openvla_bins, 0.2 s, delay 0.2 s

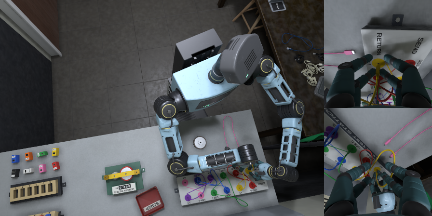R 407 274 1009, 23 37 90, 51 -83 22, 29, tips 19 -23 131, 19 23 131, -19 23 131, -19 -24 131. L 511 351 1089, -26 25 93, 18 96 -20, 23, tips 19 20 131, 19 -19 131, -19 -11 131, -19 10 129. Base. Camera 1209, 0 -25 -97

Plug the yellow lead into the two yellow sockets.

128 128 128 128 128 128 68 128 128 128 128 128 128 128 128 128 128 128 128 128 127 125 128 128 128 13 128 121 125 128 138 124 128 131 127 128 126 128 128 128 128
